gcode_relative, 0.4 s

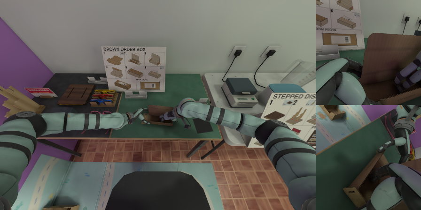R 464 -70 747, 19 -15 -97, 12 98 -13, 78, tips 14 -3 105, 17 90 104, 4 86 104. L 482 48 757, -10 -78 -61, -99 12 0, 60, tips 12 -3 104, 18 -75 106, 4 -77 105. Base. Head 0 45. Camera 149 -1 1340, 59 0 -81, 0 -100 0

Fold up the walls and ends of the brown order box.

T1 G91 G1 X0.0 Y0.0 Z0.0 A0.0 B0.0 C0.0 S78.7
T1 M100 (index) 1.3 8.0 -2.3
T1 M100 (middle) -0.5 0.3 -1.8
T2 G91 G1 X1.1 Y9.1 Z2.7 A0.0 B0.0 C0.0 S71.2
T2 M100 (thumb) -0.3 8.9 0.4
T2 M100 (index) -0.5 -9.4 -0.2
T2 M100 (middle) 0.0 -6.4 0.0
